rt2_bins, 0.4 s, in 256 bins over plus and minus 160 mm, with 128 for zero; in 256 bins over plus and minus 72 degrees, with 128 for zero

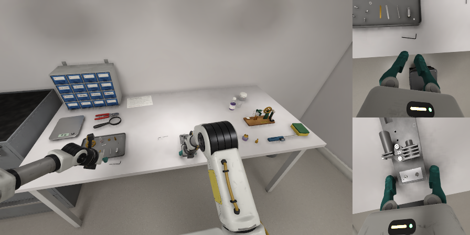R 565 -174 768, 42 -3 -91, -6 -100 0, 72. L 502 251 891, 48 -14 -86, -28 -96 0, 13. Camera 27 -13 1493, 76 -13 -64, -17 -99 0

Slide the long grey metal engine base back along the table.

0 128 128 127 128 127 128 78 128 128 128 128 128 128 209
